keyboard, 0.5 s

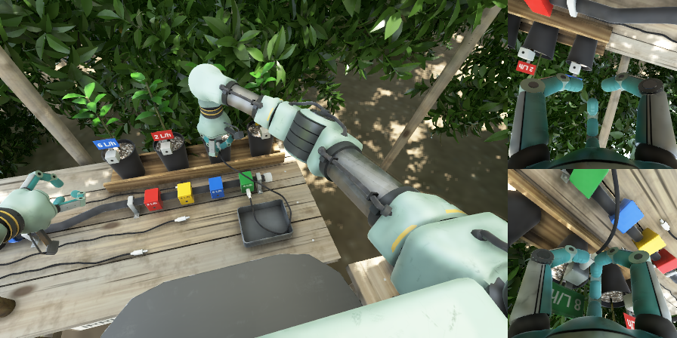R -114 529 511, -2 100 4, -91 0 -41, 6, tips 0 -13 133, 8 7 132, -3 9 132. L -463 479 318, -5 57 82, -62 63 -47, 31, tips 0 23 133, 20 -12 133, -21 -11 133. Base. Camera 685, 0 78 63, 100 0 0

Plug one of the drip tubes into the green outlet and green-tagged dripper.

R> d3 r10 s11 k1 z27 thumb 0 -36 19 index 40 23 28 middle -38 20 29 L> a2 f2 w3 B 1 0 0.1
